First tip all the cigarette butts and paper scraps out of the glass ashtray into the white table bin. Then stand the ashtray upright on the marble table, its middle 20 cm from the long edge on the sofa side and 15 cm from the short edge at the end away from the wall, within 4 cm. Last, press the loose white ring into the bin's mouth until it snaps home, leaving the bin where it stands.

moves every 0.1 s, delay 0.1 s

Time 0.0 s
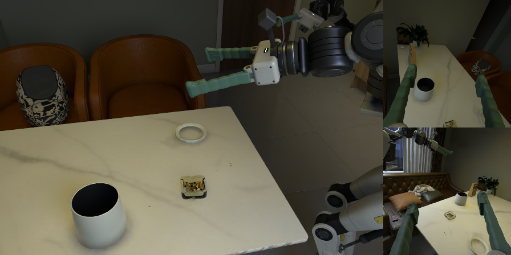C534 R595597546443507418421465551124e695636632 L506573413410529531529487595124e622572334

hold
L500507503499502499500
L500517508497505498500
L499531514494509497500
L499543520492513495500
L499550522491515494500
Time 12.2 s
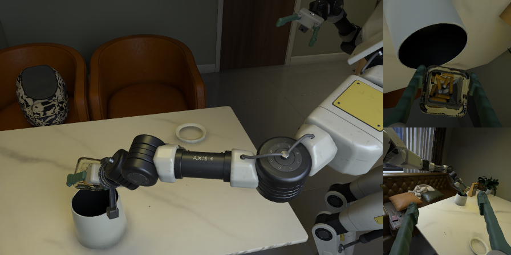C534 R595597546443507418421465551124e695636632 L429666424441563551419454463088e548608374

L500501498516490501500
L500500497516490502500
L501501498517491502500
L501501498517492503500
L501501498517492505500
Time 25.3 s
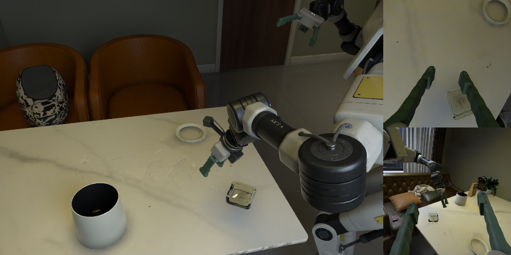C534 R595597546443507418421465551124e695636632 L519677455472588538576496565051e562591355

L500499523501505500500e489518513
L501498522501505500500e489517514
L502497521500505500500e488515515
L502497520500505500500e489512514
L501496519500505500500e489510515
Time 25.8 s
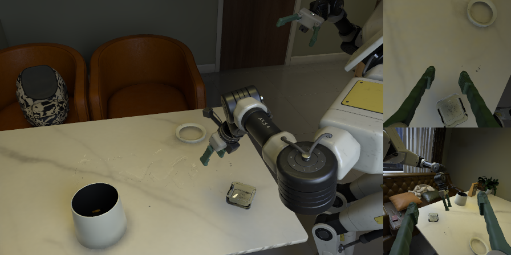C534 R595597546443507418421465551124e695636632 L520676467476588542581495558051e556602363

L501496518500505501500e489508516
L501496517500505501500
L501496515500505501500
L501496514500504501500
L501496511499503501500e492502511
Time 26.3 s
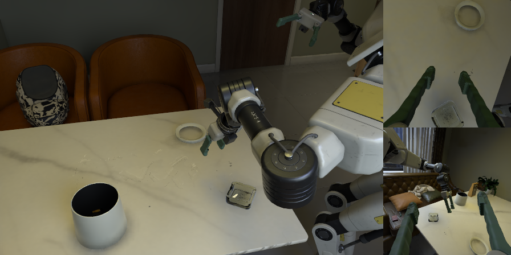C534 R595597546443507418421465551124e695636632 L520674476478587544587496550051e550607370

L501496509499503500500
L500497508500503500500
L500498506500502501500
L500498504
hold
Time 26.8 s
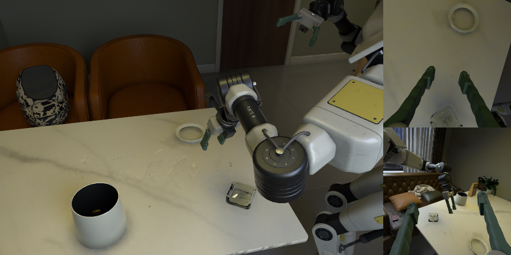C534 R595597546443507418421465551124e695636632 L521672481479587544589498546051e547608375

hold
L499504510500502500500
L499507521499504500500e489511522
L498511534498506499500e481509535
L497513543498507499500e478505543
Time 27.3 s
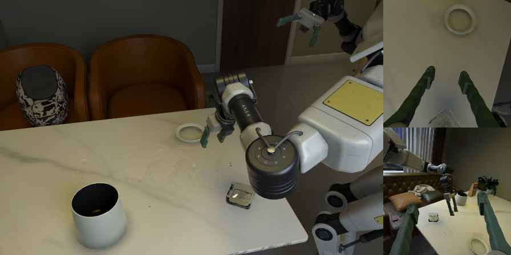C534 R595597546443507418421465551124e695636632 L520674487481588544591498542051e545611380

R500500501 L497514547497507500500e478503547
L498513547497508501500
L498513547498508500500e486506548
L498514546498507500500e488501547
L497514546498507500500e490501548
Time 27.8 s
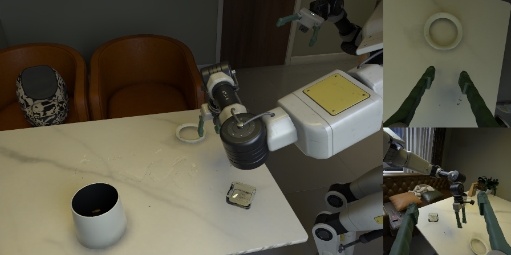C534 R595597546443507418421465551124e695636632 L519682513489590542596499529051e534614406

L497514547498508500500
L497514547498508500500
L497513545498507501500
L498511536498506501500
L499507526499504500500
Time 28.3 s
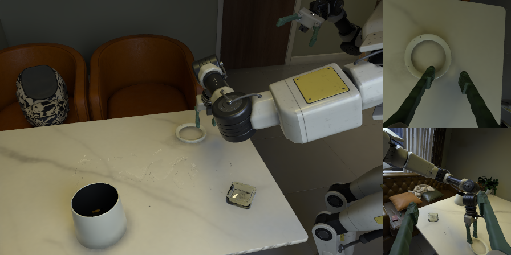C534 R595597546443507418421465551124e695636633 L517690537495592539599499514051e531615434

L500503513500502500500
L500501503
L499500499
hold
L500500500
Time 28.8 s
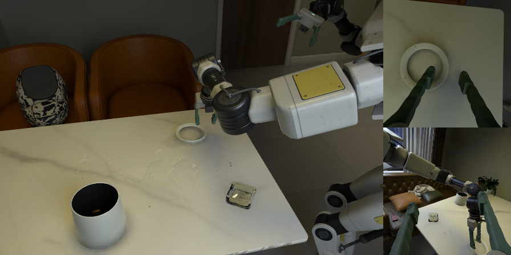C534 R595597546443507418421465551124e695636633 L517691542496592538599500511051e532615442

hold
L499504502
L499512505
L499520508
L498525510500500501500
L498525509
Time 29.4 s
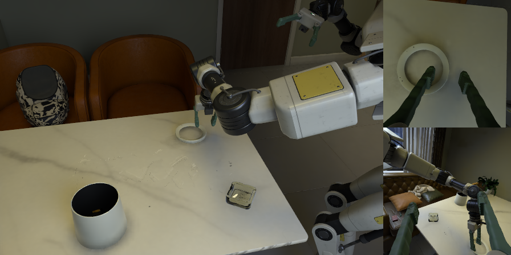C534 R595597546443507418421465551124e695636633 L517696544496592538599499512051e533617444

L499521505
L500515501
L500510499
L500506500
hold
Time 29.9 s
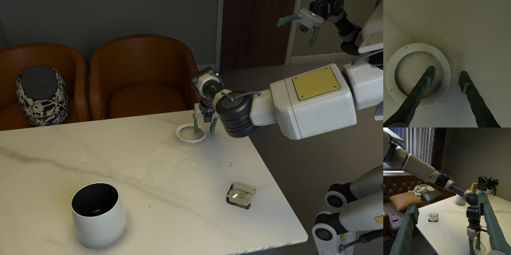C534 R595597546443507418421465551124e695636633 L516706547495592538599500512051e535621447

hold
L500500500501499500460
L500500500500499500460
L500500500500500500460
L500500500500500500460
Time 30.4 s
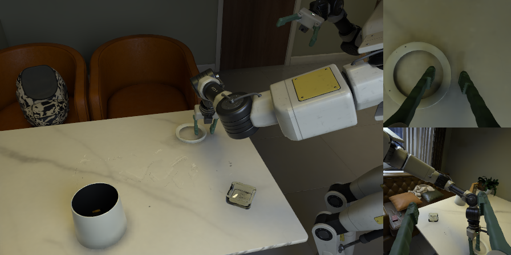C534 R595597546443507418421465551124e695636633 L516707547495592539599500512047e536622447

L500500500500500500471
hold
L500500500
hold
hold
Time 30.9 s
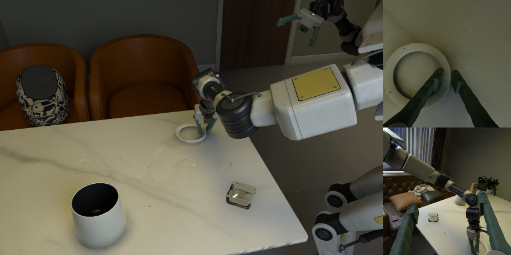C534 R595597546443507418421465551124e695636633 L516707547495592539599501512016e535622447

hold
L499493498
L499484496
L497474495
L497469494500501499500
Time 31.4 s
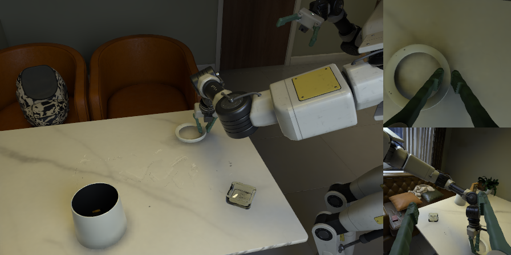C534 R595597546443507418421465551124e695636633 L516703546495592539599501512015e535620445

L497472494
L498480495
L499490498
L500497500
hold
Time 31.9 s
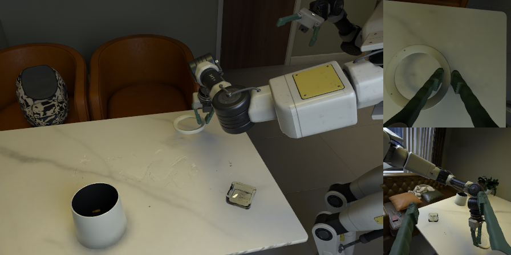C534 R595597546443507418421465551124e695636633 L515691543496592539599500511015e532615442

hold
L494496492500498500500
L487491482500495500500
L479485470500492500500
L475482463500490500500
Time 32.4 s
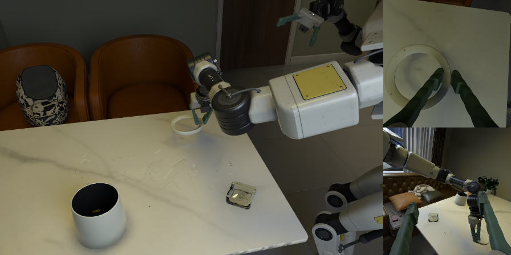C534 R595597546443507418421465551124e695636633 L511689538494592539599500517015e531614439

L473480460500490500500
L472480460499489500500e496482469
L472481460499489500500e496477470
L472481460499489499500e498481471
L472481460500489499500e500485471
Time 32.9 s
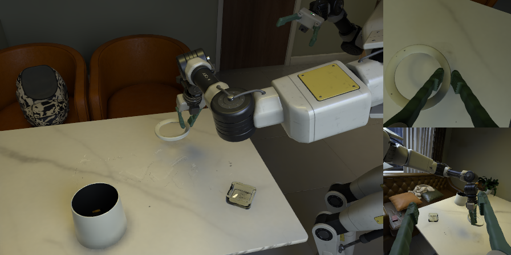C534 R595597546443507418421465551124e695636632 L496678516486592536593500536015e529606422

L472481460500490500500e500479472
L473481460499490501500e501478474
L473481460499489500500
L472484459499489500500
L471489458500489500500
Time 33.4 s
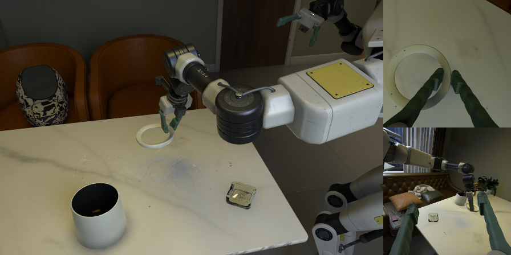C534 R595597546443507418421465551124e695636632 L481667494479592532584500555015e529596407

L470493457500489500500
L470496456500489501500
L471498456499489501500
L471499456499489500500
L470499457500489500500
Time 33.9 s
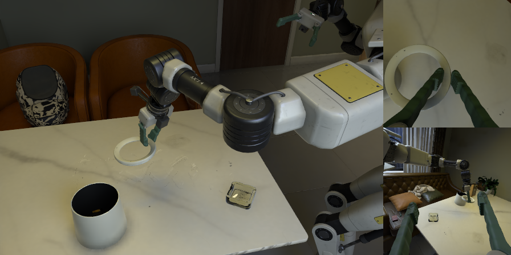C534 R595597546443507418421465551124e695636632 L465665470473592527571500570015e532593396

L470500457500489501500
L471499456499489501500
L471499456499489501500
L471499457500488501500
L472499458500489501500
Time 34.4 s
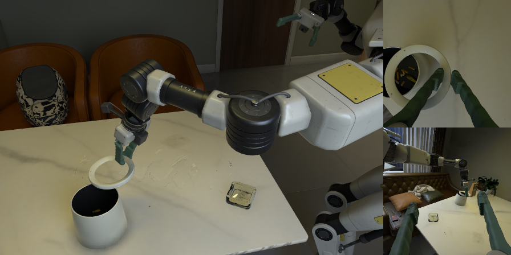C534 R595597546443507418421465551124e695636632 L448664446468592521555500584015e534591392

L477499465499491500500
L483500475499494500500
L491500488499497501500
hold
hold
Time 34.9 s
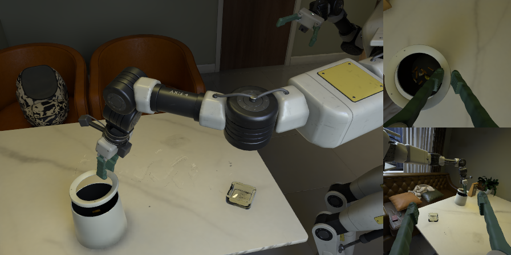C534 R595597546443507418421465551124e695636632 L439664433465592517545500590015e533590394

hold
hold
hold
L500500501
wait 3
L499505500503499500500
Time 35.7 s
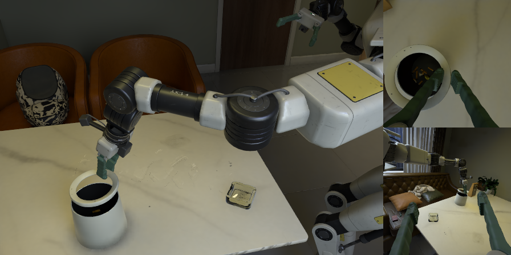C534 R595597546443507418421465551124e695636632 L439664433465592517545500590015e533590393

L498509500507499501500
L498511500508500502500
L498510500507500502500
L499509499505500501500
L500508500
